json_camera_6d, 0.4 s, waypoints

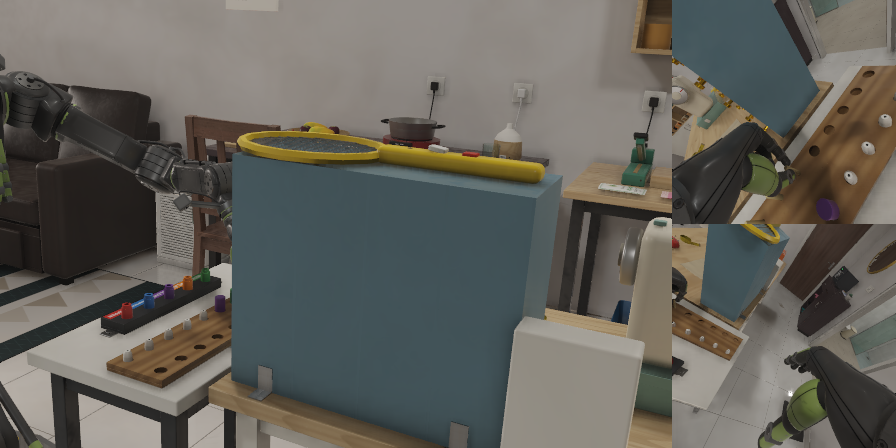R -507 -52 1027, -5 96 27, 81 19 -55, 96, tips 15 -12 123, 21 106 124, 4 106 125, -13 107 122, -28 104 102. L -154 132 1296, -3 97 24, -64 -20 74, 0, tips 15 -37 125, 16 -57 125, 6 -43 71, -10 -40 63, -21 -39 57. Base. Camera 538, 4 -96 -27
{"right": {"position": [-0.507, -0.052, 1.027], "rotation": [0.585, -0.193, 0.788, 0.810, 0.195, -0.553], "gripper": 0.096, "thumb": [0.015, -0.012, 0.123], "index": [0.021, 0.106, 0.124], "middle": [0.004, 0.106, 0.125], "ring": [-0.013, 0.107, 0.122], "little": [-0.028, 0.104, 0.102]}, "left": {"position": [-0.154, 0.132, 1.296], "rotation": [-0.764, 0.130, -0.632, -0.645, -0.198, 0.738], "gripper": 0.000, "thumb": [0.015, -0.037, 0.125], "index": [0.016, -0.057, 0.125], "middle": [0.006, -0.043, 0.071], "ring": [-0.010, -0.040, 0.063], "little": [-0.021, -0.039, 0.057]}, "base": [0.000, 0.000, 0.000]}

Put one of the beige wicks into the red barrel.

{"right": {"position": [-0.507, -0.052, 1.027], "rotation": [0.585, -0.194, 0.788, 0.810, 0.195, -0.553], "gripper": 0.096, "thumb": [0.015, -0.012, 0.123], "index": [0.021, 0.106, 0.124], "middle": [0.004, 0.106, 0.125], "ring": [-0.013, 0.107, 0.122], "little": [-0.028, 0.104, 0.102]}, "left": {"position": [-0.166, 0.113, 1.289], "rotation": [-0.764, 0.130, -0.632, -0.645, -0.198, 0.738], "gripper": 0.000, "thumb": [0.016, -0.043, 0.122], "index": [0.017, -0.052, 0.124], "middle": [0.006, -0.043, 0.068], "ring": [-0.010, -0.041, 0.060], "little": [-0.021, -0.040, 0.055]}, "base": [0.000, 0.000, 0.000]}
